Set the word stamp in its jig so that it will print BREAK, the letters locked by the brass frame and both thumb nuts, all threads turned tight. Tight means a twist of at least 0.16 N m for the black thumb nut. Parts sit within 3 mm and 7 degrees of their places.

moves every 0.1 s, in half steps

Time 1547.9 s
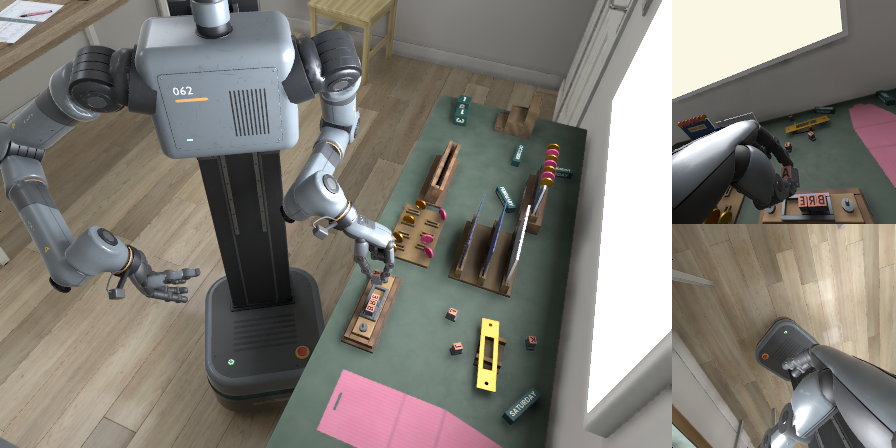C548 R420723409588540525456589513096t517487622i529606623m506607625r482607621e330670459 L524712412512594469401513501003t517468623i525441625m506455563r486458556e503691513

L512496479500498502500
L514500472500496502500
L512504473
L509502484498498498500
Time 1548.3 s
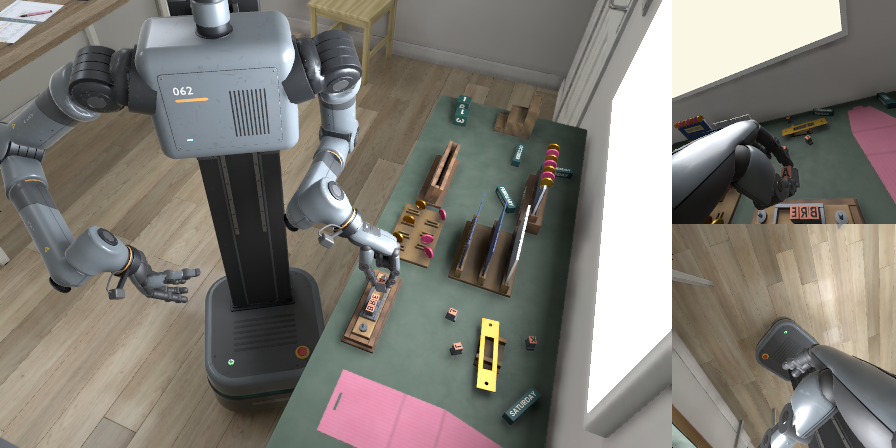C548 R420723409588540525456589513096t517487622i529606623m506607625r482607621e330670459 L526712406512594470401513499003t517468623i525441625m506455563r486458556e503694507

hold
hold
hold
B499500500
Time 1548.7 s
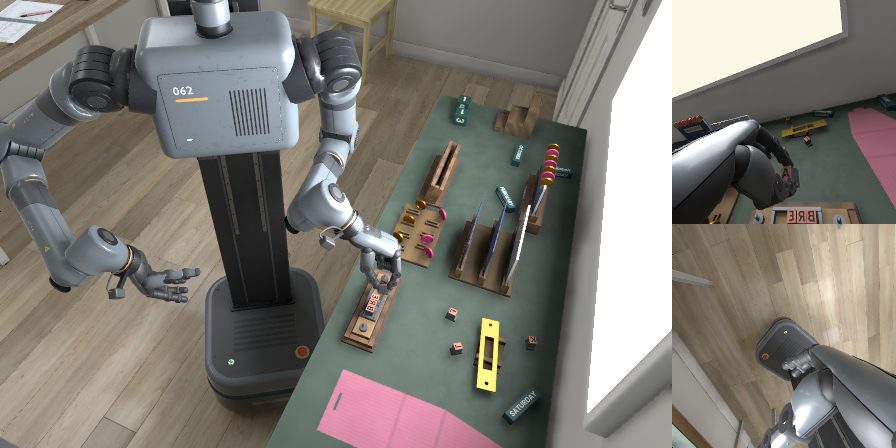C548 R420723409588540525456589513096t517487622i529606623m506607625r482607621e330670459 L527712406513594469401513498003t517468623i525441625m506455563r486458556e503694506

B490500500
B475500500
L498496509500500500500 B463500500
L497494513 B461500500
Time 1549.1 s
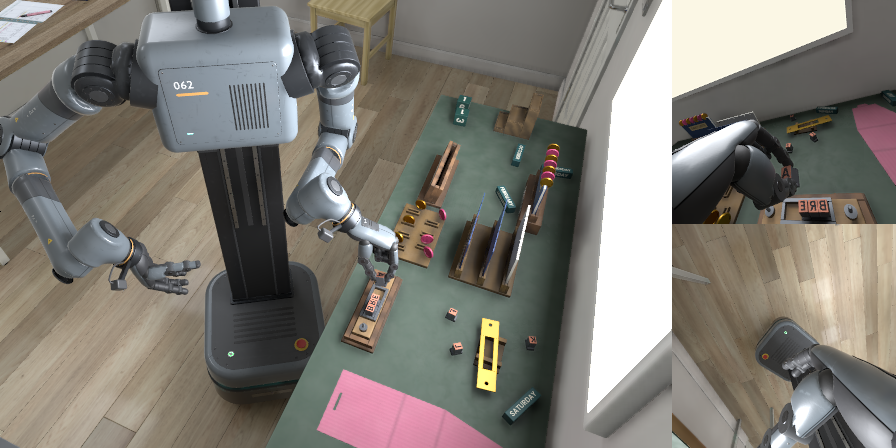C548 R419723417588540525456589513096t517487622i529606623m506607625r482607621e328670468 L525712414513594469401513499003t517468623i525441625m506455563r486458556e501694515

B470500500
B485500500
hold
L503506487
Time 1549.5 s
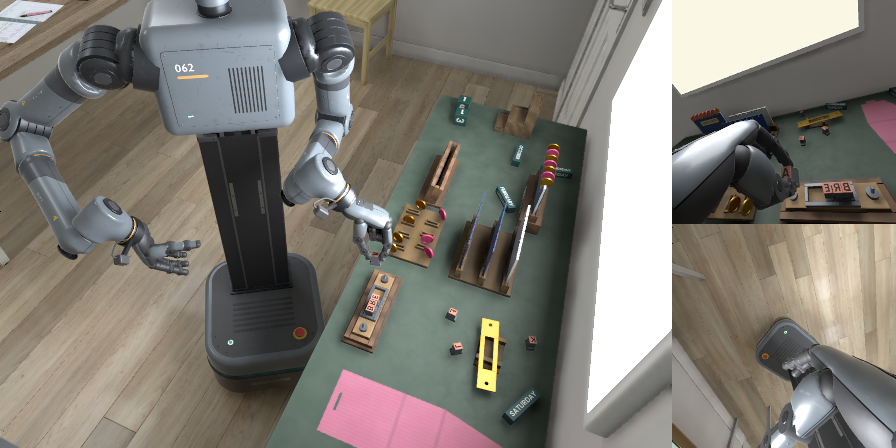C548 R417723427588540525456589513096t517487622i529606623m506607625r482607621e327670477 L523712424513594469401513499003t517468623i525441625m506455563r486458556e500694524

hold
hold
hold
hold
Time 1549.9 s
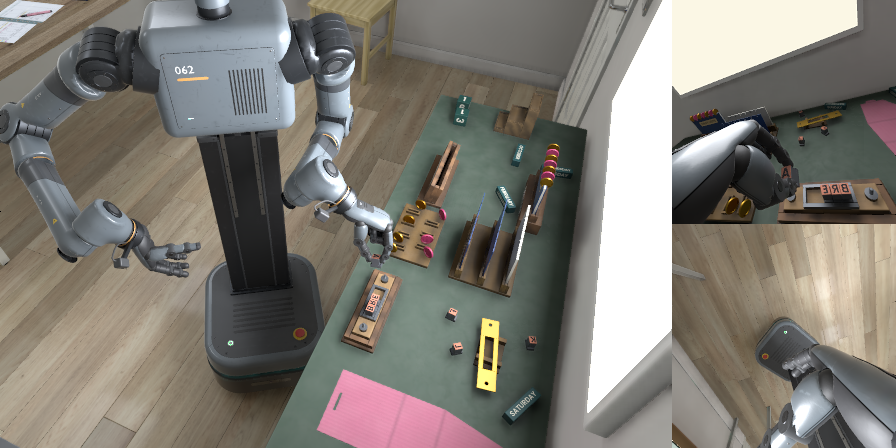C548 R417723426588540525456589513096t517487622i529606623m506607625r482607621e327670476 L524712423513594469401513498003t517468623i525441625m506455563r486458556e500694523

hold
hold
hold
L501496512
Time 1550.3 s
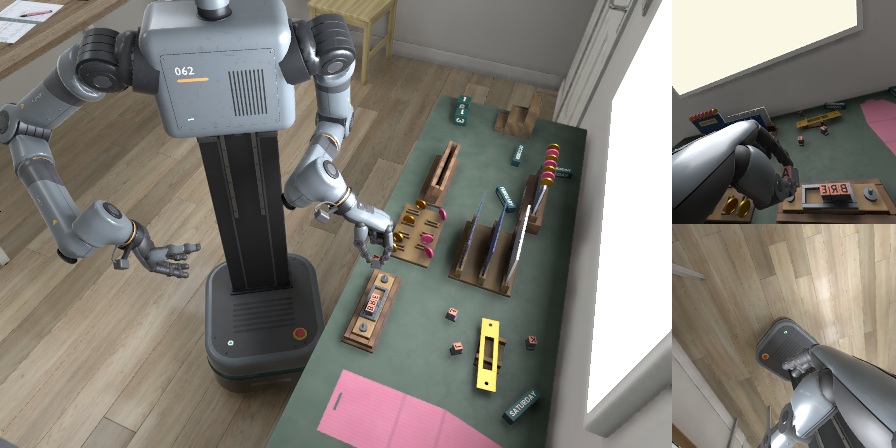C548 R417723426588540525456589513096t517487622i529606623m506607625r482607621e327670476 L524712423513594469401513499003t517468623i525441625m506455563r486458556e500694523

L501496522502498500500
L500500525
L500502525
L500502516
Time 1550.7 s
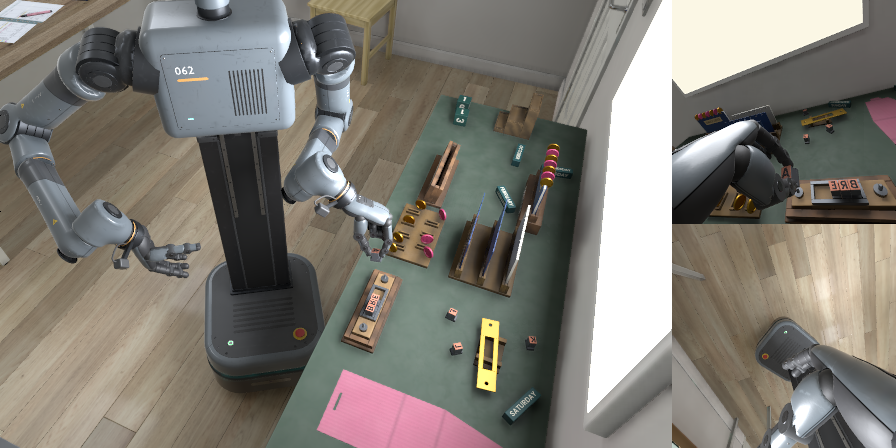C548 R417723426588540525456589513096t517487622i529606623m506607625r482607621e327670476 L524712428513594470401513498003t517468623i525441625m506455563r486458556e499692528

hold
hold
hold
hold
